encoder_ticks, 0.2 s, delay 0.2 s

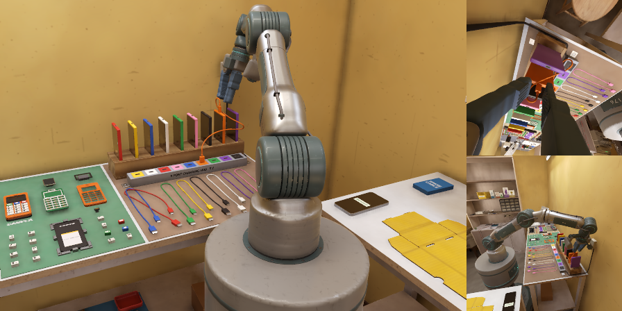R joints 1 53 48 17 91 -121, 707 55 204, -20 29 -94, -88 -47 4, 24. Torso joints 171. Base. Camera -764 212 622, 91 -11 -39, -11 -99 3
2064,2645,2597,2238,3086,677,24,171,0,0,2048

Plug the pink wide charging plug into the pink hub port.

2066,2616,2600,2224,3135,752,24,171,0,0,2048
